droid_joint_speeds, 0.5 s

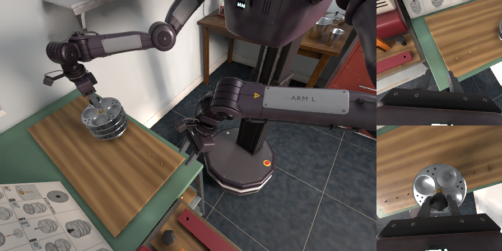R joints 49 7 20 51 -49 -105 -148, 645 -324 1000, 0 0 -100, -3 -100 0, 38. L joints 60 43 -83 107 -53 -43 -62, 513 93 947, 48 -14 -86, -28 -96 0, 42. Torso joints 842. Base. Camera 659 354 1460, -35 -53 -77, -77 63 -9

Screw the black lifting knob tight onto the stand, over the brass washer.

[0.00, 0.00, 0.00, 0.00, 0.00, 0.00, 0.00, 0.74, 0.00, 0.00, 0.00, 0.00, 0.00, 0.00, 0.00, 0.62, 0.000, 0.000, 0.000, 0.000]
